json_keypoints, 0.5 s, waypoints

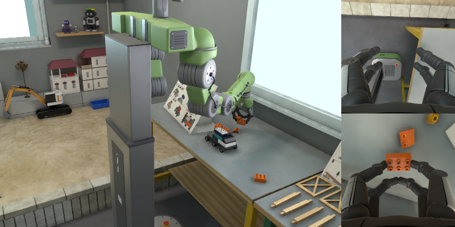R 604 74 66, 15 10 -98, -56 83 0, 41, tips 19 -27 146, 18 30 146, -18 5 140, -18 -5 140. L 148 593 59, 0 0 -100, 100 2 0, 72, tips 18 44 147, 18 -44 146, -18 -43 147, -18 43 147. Base. Camera -559 -1125 798, 46 79 -40, 87 -49 2
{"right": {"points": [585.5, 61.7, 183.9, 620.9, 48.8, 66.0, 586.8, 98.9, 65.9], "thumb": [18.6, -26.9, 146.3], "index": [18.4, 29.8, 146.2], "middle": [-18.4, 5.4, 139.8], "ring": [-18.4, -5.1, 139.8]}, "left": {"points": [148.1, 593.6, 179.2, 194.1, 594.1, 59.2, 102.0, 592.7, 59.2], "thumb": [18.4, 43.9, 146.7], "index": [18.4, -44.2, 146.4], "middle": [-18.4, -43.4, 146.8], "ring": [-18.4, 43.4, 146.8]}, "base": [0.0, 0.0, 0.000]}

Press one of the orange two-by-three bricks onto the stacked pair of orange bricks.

{"right": {"points": [440.2, 7.5, 238.7, 464.5, -12.2, 120.6, 456.8, 33.3, 120.4], "thumb": [18.6, 3.6, 134.4], "index": [18.4, -12.3, 127.2], "middle": [-18.4, -10.3, 131.2], "ring": [-18.4, 10.3, 131.3]}, "left": {"points": [147.5, 593.4, 179.4, 193.5, 593.9, 59.5, 101.7, 592.5, 59.3], "thumb": [18.4, 43.7, 146.7], "index": [18.4, -44.0, 146.4], "middle": [-18.4, -43.7, 146.8], "ring": [-18.4, 43.7, 146.8]}, "base": [-0.1, 0.0, 0.000]}
